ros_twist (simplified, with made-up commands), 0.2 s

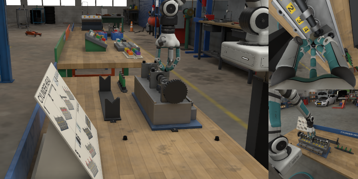R 452 -22 194, 0 0 -100, 7 -100 0, 21, tips 0 -18 147, 18 -6 147, 11 16 146, -11 15 147, -17 -5 147. Base. Camera 825 1316 466, -16 -95 -26, -99 17 1

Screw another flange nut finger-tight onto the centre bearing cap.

twist: {linear: {x: -0.002, y: -0.003, z: 0.002}, angular: {x: 0.00, y: 0.00, z: 2.01}}
gripper: {position: 0.022}
thumb: {thumb_x: 0.000, thumb_y: 0.000, thumb_z: 0.000}
index: {index_x: 0.000, index_y: 0.000, index_z: 0.000}
middle: {middle_x: 0.000, middle_y: 0.000, middle_z: 0.000}
ring: {ring_x: 0.000, ring_y: 0.000, ring_z: 0.000}
little: {little_x: 0.000, little_y: 0.000, little_z: 0.000}
cmd_vel: {linear: {x: 0.000, y: 0.000}, angular: {z: 0.00}}
